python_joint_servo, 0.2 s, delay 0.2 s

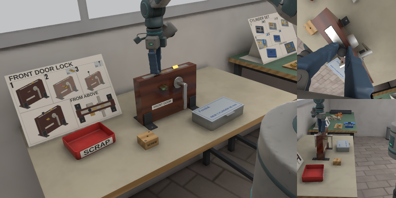R joints 2 60 62 0 58 135, 743 -22 1005, -1 0 -100, 68 -73 -1, 23. Torso joints 326. Camera -143 516 1379, 79 -43 -44, -51 -86 -7
arm.servo_j([0.031, 1.049, 1.078, 0.000, 1.020, 2.356])
arm.gripper.move(0.023)
torso.move(0.326)

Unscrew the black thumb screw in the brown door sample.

arm.servo_j([0.017, 1.050, 1.079, 0.001, 1.008, 1.353])
arm.gripper.move(0.000)
